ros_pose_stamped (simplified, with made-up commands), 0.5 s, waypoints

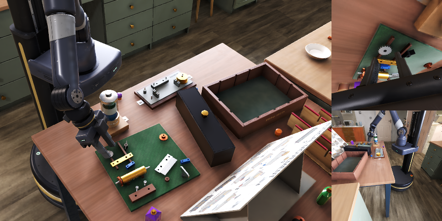R 441 -309 888, 46 14 -88, -30 95 0, 36. Base. Camera 885 -810 1745, -31 62 -72, 87 50 5
pose: {position: {x: 0.4411, y: -0.3085, z: 0.8880}, orientation: {x: -0.146, y: 0.958, z: 0.034, w: 0.243}}
gripper: {position: 0.0358}
base: {forward: 0.0000, left: 0.0000, turn_left: 0.000}

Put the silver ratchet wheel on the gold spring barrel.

pose: {position: {x: 0.4407, y: -0.3078, z: 0.8729}, orientation: {x: -0.160, y: 0.956, z: 0.038, w: 0.242}}
base: {forward: -0.0002, left: -0.0001, turn_left: 0.000}
